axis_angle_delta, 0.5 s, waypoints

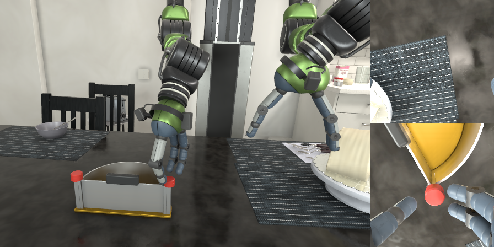R 652 -86 108, 0 1 -100, -97 26 1, 33, tips 0 -26 146, 12 25 146, -12 25 147. L 618 149 202, 0 0 -100, -14 -99 0, 126, tips 0 75 145, 12 -74 147, -12 -74 147. Base. Camera 1083 16 346, -95 -16 -28, -18 98 4

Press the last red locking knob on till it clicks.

right position: -0.1 0.0 -1.5; rotation: -1.00 0.09 -0.01 0.5; gripper: 2.4; thumb: 0.0 0.5 0.0; index: 0.0 -0.5 0.0; middle: 0.0 -0.5 0.0
left position: 0.0 0.0 0.0
base: 0.0 0.0 0.0
